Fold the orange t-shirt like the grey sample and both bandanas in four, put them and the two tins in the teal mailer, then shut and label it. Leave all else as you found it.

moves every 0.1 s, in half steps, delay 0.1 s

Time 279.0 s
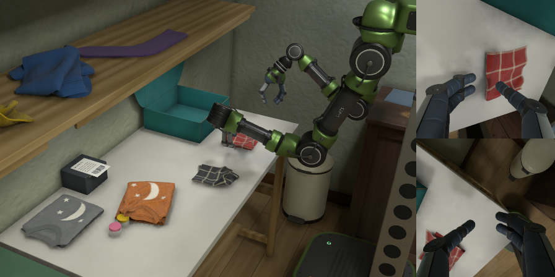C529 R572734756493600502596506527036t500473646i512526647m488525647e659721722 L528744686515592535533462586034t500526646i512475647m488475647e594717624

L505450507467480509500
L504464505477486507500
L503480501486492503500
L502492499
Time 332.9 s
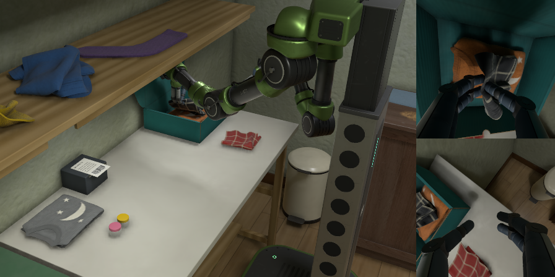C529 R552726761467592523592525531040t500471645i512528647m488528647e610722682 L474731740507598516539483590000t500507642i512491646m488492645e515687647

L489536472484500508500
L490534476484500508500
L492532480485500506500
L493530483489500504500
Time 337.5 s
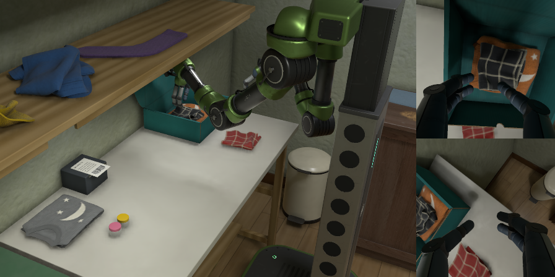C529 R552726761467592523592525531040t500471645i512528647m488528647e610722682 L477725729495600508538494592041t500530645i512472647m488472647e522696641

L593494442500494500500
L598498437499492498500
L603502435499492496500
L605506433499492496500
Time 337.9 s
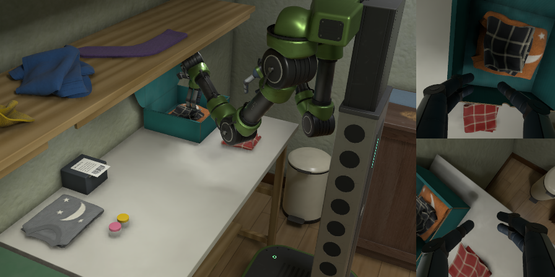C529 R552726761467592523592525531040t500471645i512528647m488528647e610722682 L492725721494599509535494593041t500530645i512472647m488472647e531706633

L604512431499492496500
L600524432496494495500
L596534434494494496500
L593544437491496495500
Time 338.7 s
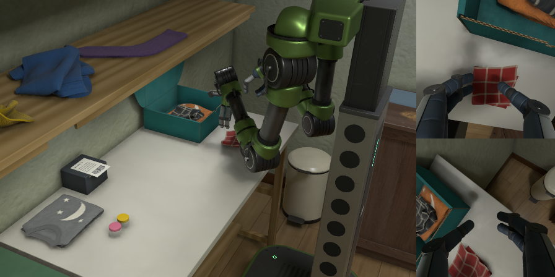C529 R552726761467592523592525531040t500471645i512528647m488528647e610722682 L524735700498600503528498596041t500530645i512472647m488472647e550719611

L532522477497498497500
hold
hold
hold
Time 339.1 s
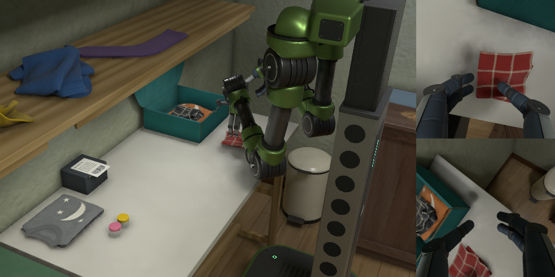C529 R552726761467592523592525531040t500471645i512528647m488528647e610722682 L532740695500600500527500596041t500530645i512472647m488472647e554721605

hold
L504514494
L507530491500498500500
L510544487
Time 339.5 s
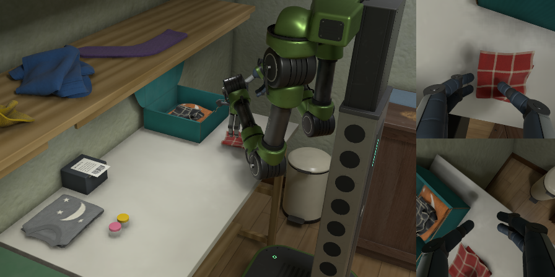C529 R552726761467592523592525531040t500471645i512528647m488528647e610722682 L532740695500600500527500596041t500530645i512472647m488472647e554721605

L510546487
L507546491501498502500
L505544496
L504534499
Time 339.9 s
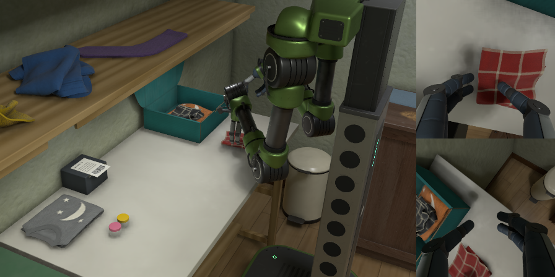C529 R552726761467592523592525531040t500471645i512528647m488528647e610722682 L533748694500600500526500597041t500530645i512472647m488472647e555722600

L502522499
L501514497
L501510497
L501506497
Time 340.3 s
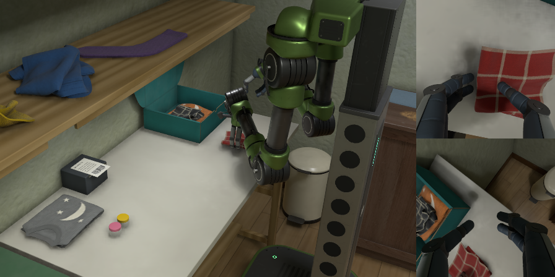C529 R552726761467592523592525531040t500471645i512528647m488528647e610722682 L534753694500600500525500597041t500530645i512472647m488472647e556722599

hold
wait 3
L500500500t500498500i500502500m500502500
L501500502t500493499i500506499m500505499
L501500504t500499500i500501500m500501500
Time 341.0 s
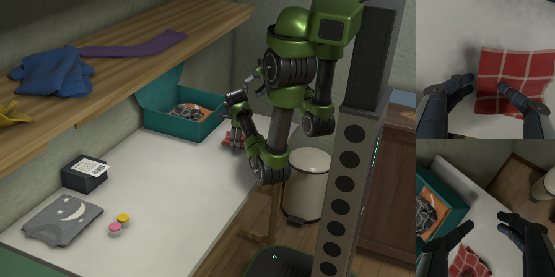C529 R552726761467592523592525531040t500471645i512528647m488528647e610722682 L534753694500600500525500597040t500529645i512472647m488472647e556722598

L502500506t500493499i500506499m500506499
L502500506t500485495i500512497m500512497
L502500506t500478491i500518494m500518494
L503498503t500481492i500516495m500516495
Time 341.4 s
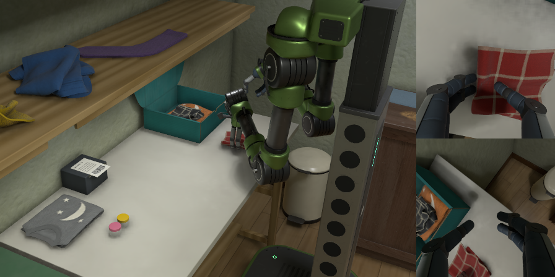C529 R552726761467592523592525531040t500471645i512528647m488528647e610722682 L534754695500600500525500597025t500521644i512479646m488479645e556722599

L503498503t500490497i500510498m500510498
L503498503i500506500m500506500
L502498506t500497501
L502498506t500497501
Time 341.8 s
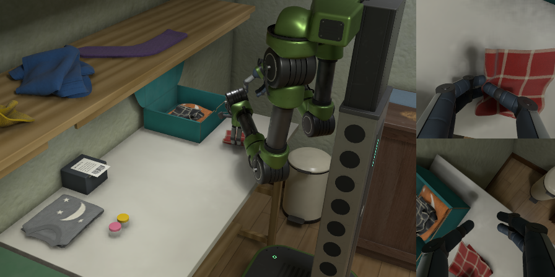C529 R552726761467592523592525531040t500471645i512528647m488528647e610722682 L534754696499600500525500597000t500505638i512492642m488492642e556722600

L502500506t500496500i500505499m500505499
L503500503
L503498503t500494498i500507498m500507498
L504498505i500508497m500508497
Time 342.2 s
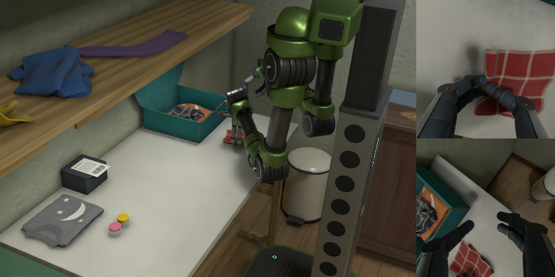C529 R552726761467592523592525531040t500471645i512528647m488528647e610722682 L534754697500600500525500597000t500505640i512493644m488492644e556721601

hold
L501500504t500495499i500507498m500507498
Lt500496499i500506498m500506498
Li500505498m500505498
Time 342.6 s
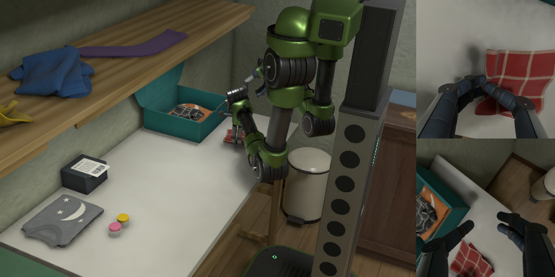C529 R552726761467592523592525531040t500471645i512528647m488528647e610722682 L535753698500600500525500597000t500505641i512493644m488493644e555721602

Lt500494498i500507497m500507497
Lt500488494i500512494m500512494
L502498499t500487493i500513494m500513494
hold
Lm500513494
Li500513494
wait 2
L502494499
L502490499
L502486499
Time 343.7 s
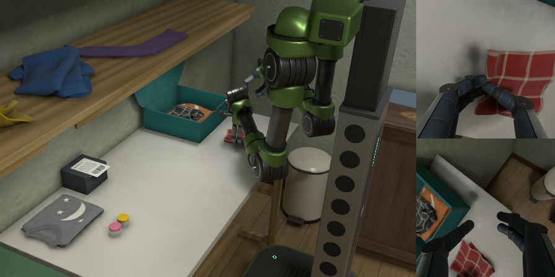C529 R552726761467592523592525531040t500471645i512528647m488528647e610722682 L535753698500600500525500597000t500504641i512493645m488493644e555721602

L500482500502500499500i500513494
L501472502507500497500
L501462504513502495500t500487493
L501454504517502495500
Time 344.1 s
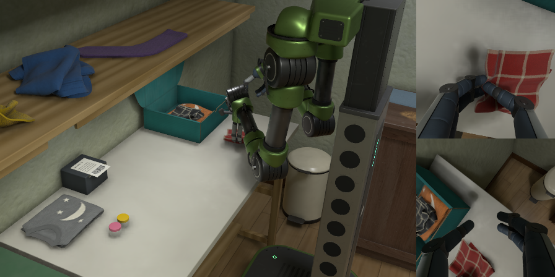C529 R552726761467592523592525531040t500471645i512528647m488528647e610722682 L535751698500600500525500597000t500504641i512494645m488493644e555721602

L501450504517502495500
L501448504519502494500
L501452504517502495500
L501466504514502497500
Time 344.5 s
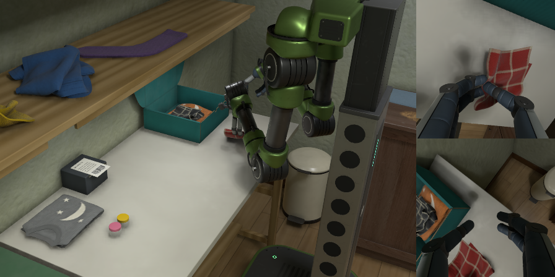C529 R552726761467592523592525531040t500471645i512528647m488528647e610722682 L535743700503599511526489596000t500504641i512494645m488493644e555721601

hold
L500492500
hold
hold
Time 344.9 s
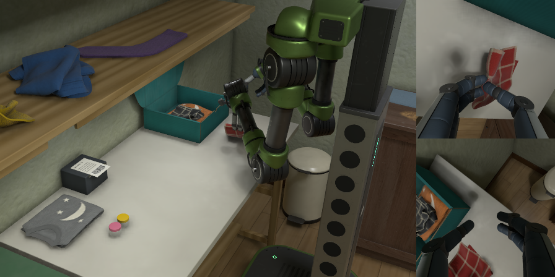C529 R552726761467592523592525531040t500471645i512528647m488528647e610722682 L535739701504599517527483595000t500504641i512494645m488493644e555721600

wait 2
L503478501507500497500
L503458507515502494500
L503442512523504493500
L501436514525504492500m500513494
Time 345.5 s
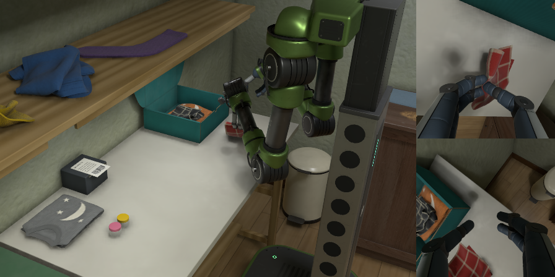C529 R552726761467592523592525531040t500471645i512528647m488528647e610722682 L535736701506598520527479594000t500504641i512494645m488493644e555721600

L501434514525504492500
L498432516527504492500
L495432519529504491500
L491430521532504489500
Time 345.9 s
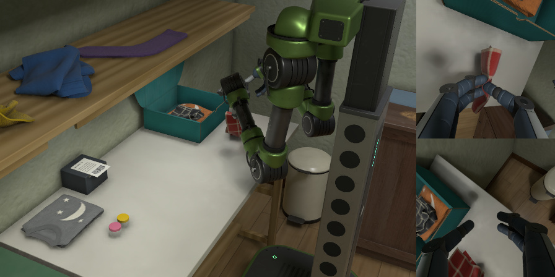C529 R552726761467592523592525531040t500471645i512528647m488528647e610722682 L535725704511594533528465589000t500504641i512494645m488493645e554721601

L487428522532506489500
L486426525534506489500
L485426527534506489500
L484430526533506487500
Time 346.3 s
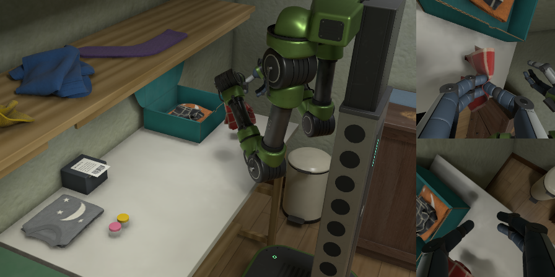C529 R552726761467592523592525531040t500471645i512528647m488528647e610722682 L534713709517585549528448581000t500504641i512494645m488493645e552721602

L488450518524504490500
L493472509
hold
hold
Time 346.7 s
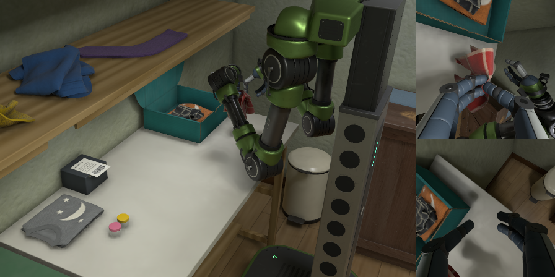C529 R552726761467592523592525531040t500471645i512528647m488528647e610722682 L531704713523576561526435571000t500504641i512494645m488493645e550721604

hold
hold
hold
hold
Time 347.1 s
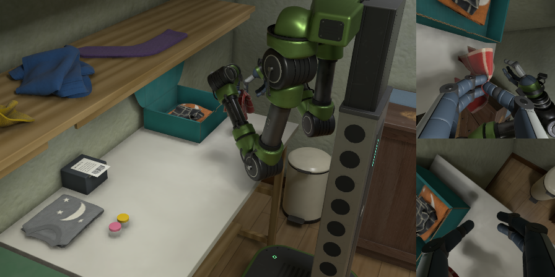C529 R552726761467592523592525531040t500471645i512528647m488528647e610722682 L531704713523576561526435571000t500504641i512494645m488493645e550721604

hold
hold
hold
hold
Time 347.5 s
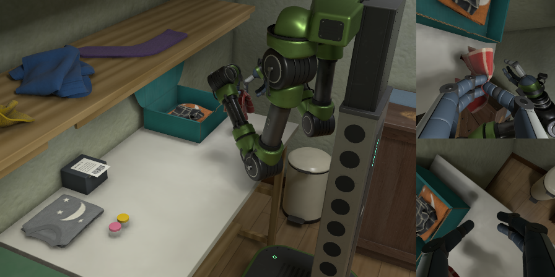C529 R552726761467592523592525531040t500471645i512528647m488528647e610722682 L531704713523576561526435571000t500504641i512494645m488493645e550721604

hold
hold
hold
hold
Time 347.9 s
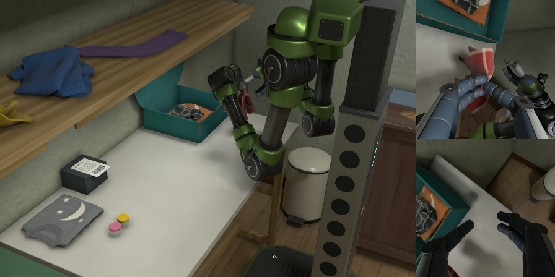C529 R552726761467592523592525531040t500471645i512528647m488528647e610722682 L531704713523576561526435571000t500504641i512494645m488493645e550721604

hold
hold
hold
L485486512507502497500
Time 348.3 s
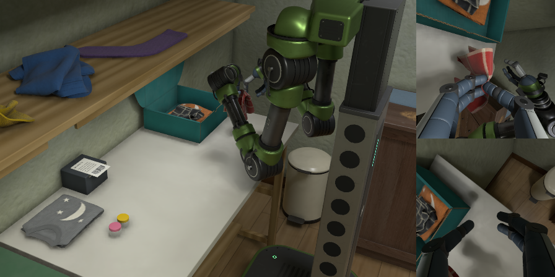C529 R552726761467592523592525531040t500471645i512528647m488528647e610722682 L531704713523576561526435571000t500504641i512494645m488493645e550721604

L467476526513502495500
L450470541519502493500
L441470547519502493500
L436476556515502494500
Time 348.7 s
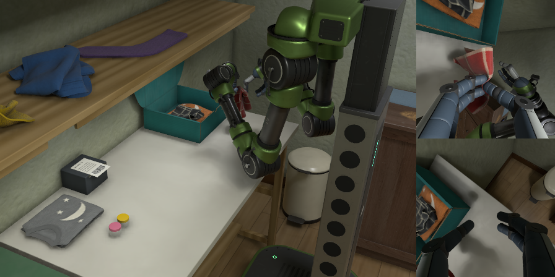C529 R552726761467591523592525531040t500471645i512528647m488528647e610722682 L527701717525572565525430567000t500504641i512493645m488493645e548720607

L431480560510502498500
L428486567506502500500
L425490571506502498500
L426494573
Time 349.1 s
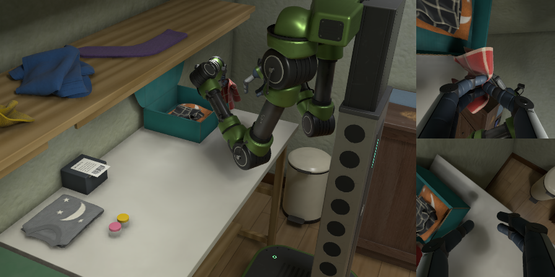C529 R552726761467592523592525531040t500471645i512528647m488528647e610722682 L518698725528567569525425562000t500504641i512493645m488493645e540716616

L426496573504502499500
L430498573
L436500573501500502500
L441500573499500503500
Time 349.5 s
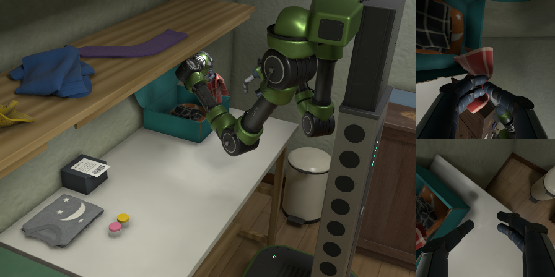C529 R552726761467592523592525531040t500471645i512528647m488528647e610722682 L503697739530565570525424560000t500504641i512493645m488493645e530709626

L444502572497502503500
L449506567
L456510563495502504500
L466518555490500506500
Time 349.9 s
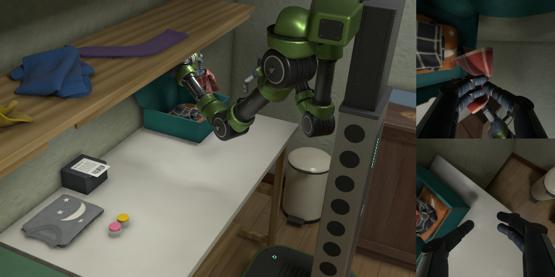C529 R552726761467592523592525531040t500471645i512528647m488528647e610722682 L493698751530566569526425561000t500504641i512493645m488493645e522700637

L475526544482500509500
L484536536477500511500
L492540529473500513500
L496540517475498512500
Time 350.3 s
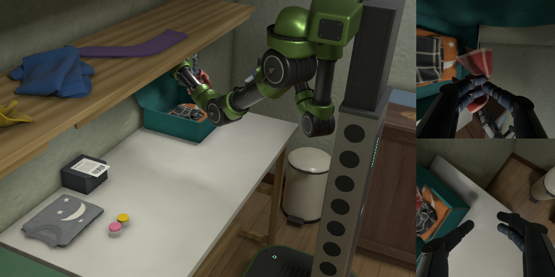C529 R552726761467592523592525531040t500471645i512528647m488528647e610722682 L488703760528573563529431567000t500504641i512493645m488493645e518691645

L498534505477498511500
L499530496480498510500
L497528493482500509500
L496528489482500509500
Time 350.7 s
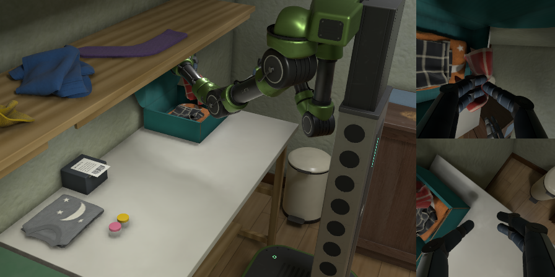C529 R552726761467592523592525531040t500471645i512528647m488528647e610722682 L487709762523582552533443576000t500504641i512494645m488493645e518686649

L493528483482500509500
L494528479482500509500
L490528476483500507500
L489528472483500507500
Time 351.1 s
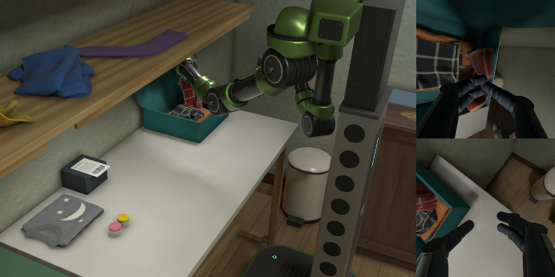C529 R552726761467592523592525531040t500471645i512528647m488528647e610722682 L486714760519588543535453581000t500504641i512494645m488493645e518685650

L487530468483500507500
L486530465484500508500
L486528465484500508500
L490520474
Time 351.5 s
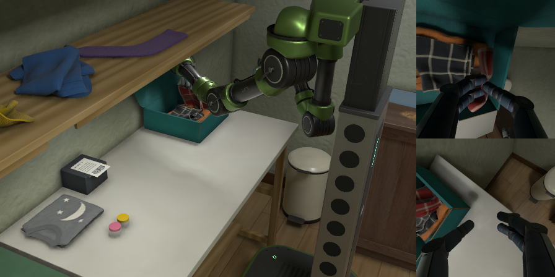C529 R552726761467592523592525531040t500471645i512528647m488528647e610722682 L484720755515593535537462585000t500504641i512494645m488493645e518686650

hold
hold
hold
hold
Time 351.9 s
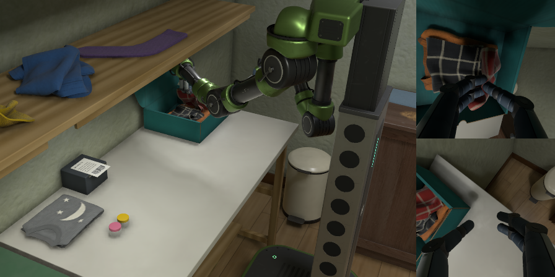C529 R552726761467592523592525531040t500471645i512528647m488528647e610722682 L483723752513594530538467587000t500504641i512494645m488493645e518686649

hold
hold
L494508485496500501500
L487520473494500502500
L483530462493500503500
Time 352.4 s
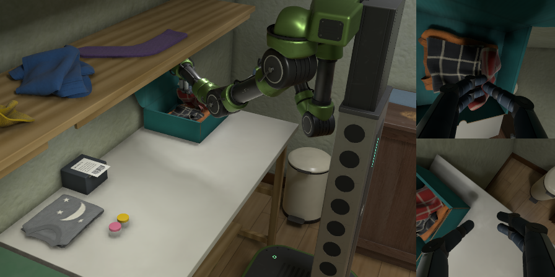C529 R552726761467592523592525531040t500471645i512528647m488528647e610722682 L482723752513595530538468587000t500504641i512494645m488493645e518686649

L482534460493500503500
L484534459
L485534461494500502500
L483534464
